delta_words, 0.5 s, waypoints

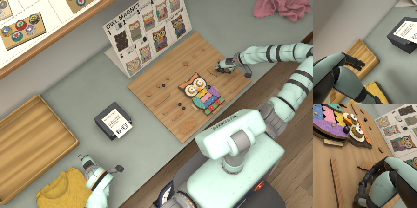R 347 1422 746, 1 100 0, -98 1 20, 4, tips 14 26 90, 15 49 91, 5 37 60. L -210 1240 248, 1 100 0, 67 -1 -74, 81, tips 13 10 103, 18 -89 104, 3 -90 105. Base. Camera 1431, 2 93 38, 100 -2 0

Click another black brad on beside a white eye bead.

R left 9 up 27 near 6 close 4t500504498i501496499m500500495 L right 0 tipaway 0 B500500500
